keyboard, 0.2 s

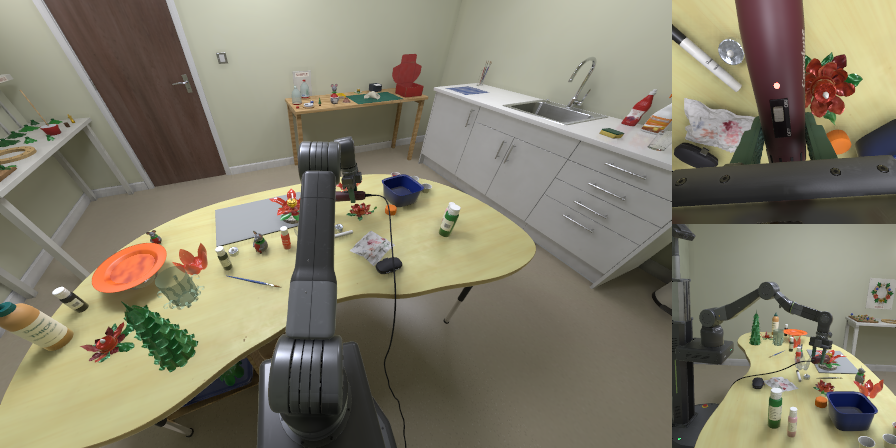R 79 597 854, 20 98 -5, 26 0 97, 40. Base. Camera 738, 0 66 75, 100 0 0

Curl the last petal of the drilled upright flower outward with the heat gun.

> x40
